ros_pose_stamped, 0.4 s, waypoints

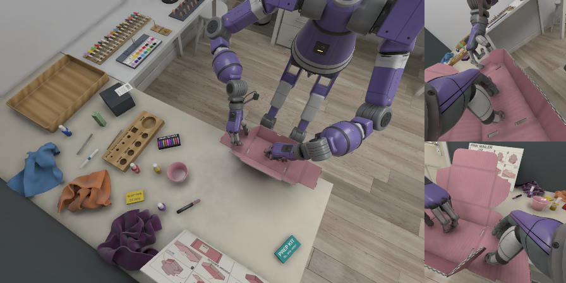R 462 -129 807, 0 44 -90, 100 0 0, 44, tips 16 17 125, 23 77 125, 6 76 125, -10 40 66. L 468 42 797, 0 0 -100, -8 100 0, 43, tips 15 -19 124, 24 -76 125, 6 -79 125, -10 -41 64. Base. Camera 958 24 1700, -41 -26 -88, -51 86 -2
right_pose: {position: {x: 0.4618, y: -0.1286, z: 0.8071}, orientation: {x: -0.689, y: -0.689, z: -0.160, w: 0.158}}
right_gripper: {position: 0.0443}
right_thumb: {thumb_x: 0.0161, thumb_y: 0.0171, thumb_z: 0.1250}
right_index: {index_x: 0.0235, index_y: 0.0767, index_z: 0.1254}
right_middle: {middle_x: 0.0063, middle_y: 0.0762, middle_z: 0.1252}
right_ring: {ring_x: -0.0101, ring_y: 0.0402, ring_z: 0.0661}
left_pose: {position: {x: 0.4678, y: 0.0420, z: 0.7969}, orientation: {x: -0.041, y: 0.999, z: -0.002, w: 0.001}}
left_gripper: {position: 0.0434}
left_thumb: {thumb_x: 0.0153, thumb_y: -0.0190, thumb_z: 0.1235}
left_index: {index_x: 0.0235, index_y: -0.0756, index_z: 0.1250}
left_middle: {middle_x: 0.0060, middle_y: -0.0792, middle_z: 0.1247}
left_ring: {ring_x: -0.0099, ring_y: -0.0409, ring_z: 0.0641}
base: {forward: 0.0000, left: 0.0000, turn_left: 0.000}

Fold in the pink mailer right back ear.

right_pose: {position: {x: 0.5097, y: -0.1683, z: 0.8072}, orientation: {x: -0.688, y: -0.690, z: -0.160, w: 0.157}}
right_gripper: {position: 0.0500}
right_thumb: {thumb_x: 0.0150, thumb_y: 0.0142, thumb_z: 0.1248}
right_index: {index_x: 0.0235, index_y: 0.0788, index_z: 0.1254}
right_middle: {middle_x: 0.0063, middle_y: 0.0794, middle_z: 0.1252}
right_ring: {ring_x: -0.0104, ring_y: 0.0402, ring_z: 0.0664}
left_pose: {position: {x: 0.4668, y: 0.0442, z: 0.7885}, orientation: {x: -0.040, y: 0.999, z: 0.003, w: 0.000}}
left_gripper: {position: 0.0495}
left_thumb: {thumb_x: 0.0154, thumb_y: -0.0142, thumb_z: 0.1242}
left_index: {index_x: 0.0236, index_y: -0.0790, index_z: 0.1250}
left_middle: {middle_x: 0.0061, middle_y: -0.0784, middle_z: 0.1253}
left_ring: {ring_x: -0.0101, ring_y: -0.0410, ring_z: 0.0637}
base: {forward: -0.0002, left: 0.0007, turn_left: 0.001}
